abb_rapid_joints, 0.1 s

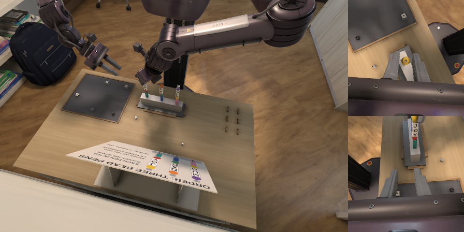R joints 91 92 -126 123 -37 27 -152, 305 -205 229, 0 77 -64, 100 0 0, 28. L joints 90 24 -109 109 -47 10 -125, 333 -64 237, -25 -43 -87, -87 50 0, 23. Torso joints 737. Base. Camera 799 142 786, -50 -7 -86, -22 97 5
T_ROB_R: MoveAbsJ [91.3,91.9,-126.2,122.7,-37.5,27.1,-152.5], vmax, fine, tool0;
T_ROB_R: g_MoveTo 28.4;
T_ROB_L: MoveAbsJ [89.6,23.7,-109.1,109.5,-47.2,10.4,-124.6], vmax, fine, tool0;
T_ROB_L: g_MoveTo 22.6;
Set_torso [736.9];
Set_base [0.0,0.0,0.0];

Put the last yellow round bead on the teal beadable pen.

T_ROB_L: g_MoveTo 27.9;
Set_base [0.0,-0.2,0.0];
